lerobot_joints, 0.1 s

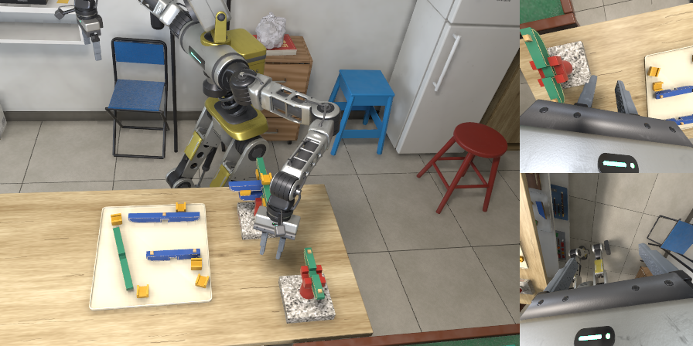R joints 133 57 -111 108 -64 98 -131, 387 -259 343, 0 0 -100, 0 -100 0, 110. L joints 71 113 -78 85 94 -72 14, 237 692 197, 18 17 -97, 67 -75 -1, 34. Torso joints 392. Base. Camera 751 1262 1204, -44 -58 -69, -84 53 10
{"right_j1.pos": 132.9, "right_j2.pos": 56.6, "right_j3.pos": -111.1, "right_j4.pos": 107.8, "right_j5.pos": -63.7, "right_j6.pos": 98.1, "right_j7.pos": -131.3, "right_grip.pos": 100, "left_j1.pos": 71.2, "left_j2.pos": 113.3, "left_j3.pos": -78.3, "left_j4.pos": 84.8, "left_j5.pos": 93.8, "left_j6.pos": -71.5, "left_j7.pos": 14.4, "left_grip.pos": 31, "t1.pos": 391.8, "forward.pos": 0.0, "left.pos": 0.0, "turn_left.pos": 0.0}

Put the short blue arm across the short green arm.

{"right_j1.pos": 132.9, "right_j2.pos": 56.6, "right_j3.pos": -111.1, "right_j4.pos": 107.8, "right_j5.pos": -63.7, "right_j6.pos": 98.1, "right_j7.pos": -131.3, "right_grip.pos": 100, "left_j1.pos": 70.7, "left_j2.pos": 110.7, "left_j3.pos": -77.5, "left_j4.pos": 88.0, "left_j5.pos": 94.2, "left_j6.pos": -72.5, "left_j7.pos": 11.1, "left_grip.pos": 31, "t1.pos": 391.8, "forward.pos": 0.0, "left.pos": 0.0, "turn_left.pos": 0.0}
